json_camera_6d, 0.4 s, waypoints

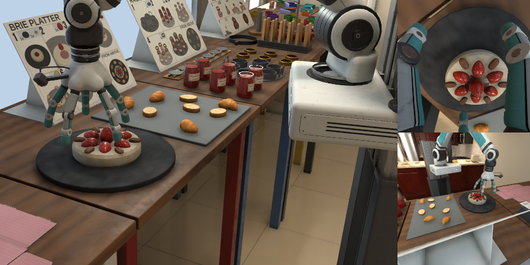R -245 -18 1106, -5 91 40, 34 -36 87, 158, tips 0 -90 147, 85 -28 147, 52 72 147, -53 72 147, -86 -28 146. Camera 1413, 4 -92 -40
{"arm": {"position": [-0.245, -0.018, 1.106], "rotation": [-0.938, -0.179, 0.298, 0.345, -0.364, 0.865], "gripper": 0.158, "thumb": [0.000, -0.090, 0.147], "index": [0.085, -0.028, 0.147], "middle": [0.052, 0.072, 0.147], "ring": [-0.053, 0.072, 0.147], "little": [-0.086, -0.028, 0.146]}}

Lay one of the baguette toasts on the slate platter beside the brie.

{"arm": {"position": [-0.234, -0.051, 1.125], "rotation": [-0.938, -0.179, 0.298, 0.344, -0.364, 0.865], "gripper": 0.142, "thumb": [0.000, -0.076, 0.147], "index": [0.075, -0.025, 0.147], "middle": [0.046, 0.064, 0.147], "ring": [-0.047, 0.064, 0.147], "little": [-0.075, -0.024, 0.146]}}
